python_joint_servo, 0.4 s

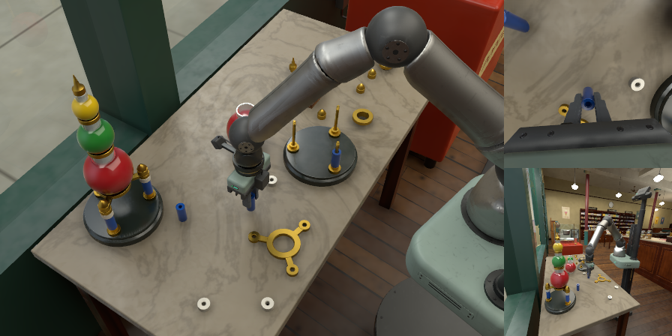R joints -31 45 9 97 -10 40 30, 480 329 56, 0 0 -100, 26 -97 0, 20. Torso joints 438. Base. Camera -106 814 1085, 49 -41 -77, -67 -74 -3
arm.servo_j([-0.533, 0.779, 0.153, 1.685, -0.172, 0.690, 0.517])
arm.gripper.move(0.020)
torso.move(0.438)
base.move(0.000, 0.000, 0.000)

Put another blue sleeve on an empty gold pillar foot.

arm.servo_j([-0.436, 0.622, 0.176, 1.724, -0.144, 0.809, 0.421])
arm.gripper.move(0.000)
